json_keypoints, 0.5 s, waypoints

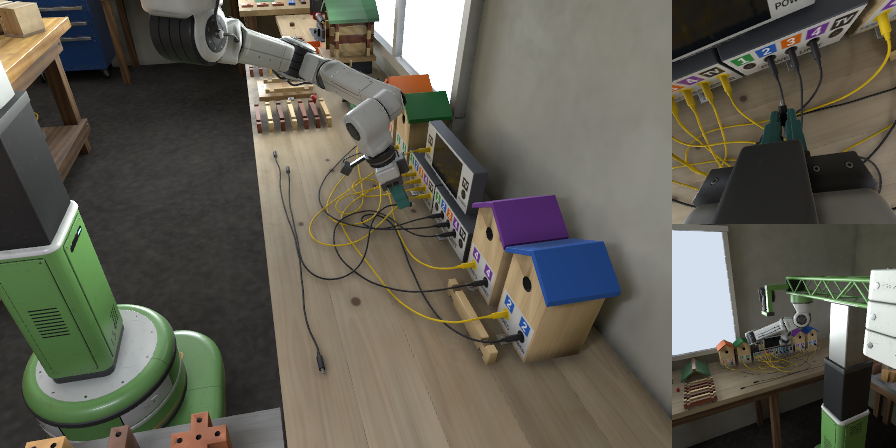R 754 -59 92, 42 -7 -90, -16 -99 1, 11. Base. Camera 422 -940 712, 15 79 -60, 98 -19 0
{"arm": {"points": [703.2, -50.5, 200.9, 756.0, -44.1, 92.3, 751.1, -74.4, 92.5]}, "base": [0.0, 0.0, 0.000]}

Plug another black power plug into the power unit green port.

{"arm": {"points": [751.3, -26.1, 158.4, 803.0, -17.0, 50.1, 803.0, -37.0, 50.2]}, "base": [0.1, -0.1, 0.000]}
